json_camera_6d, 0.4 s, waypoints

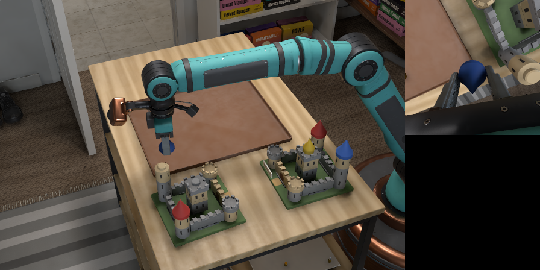R -104 28 1536, 3 75 66, 9 66 -75, 45. Camera 1165, -4 -75 -66
{"arm": {"position": [-0.104, 0.028, 1.536], "rotation": [0.995, -0.088, 0.049, 0.094, 0.658, -0.747], "gripper": 0.045}}

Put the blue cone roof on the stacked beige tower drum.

{"arm": {"position": [-0.112, 0.052, 1.443], "rotation": [0.995, -0.088, 0.048, 0.095, 0.655, -0.750], "gripper": 0.034}}
